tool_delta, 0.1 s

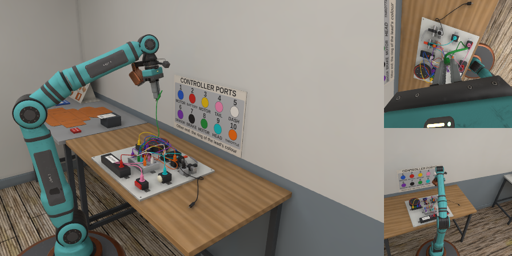R -151 314 1320, 17 98 -7, -35 0 -94, 12. Base. Camera 725, 1 33 94, 100 -3 0

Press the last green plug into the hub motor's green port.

R456447504510519468488 B500500500
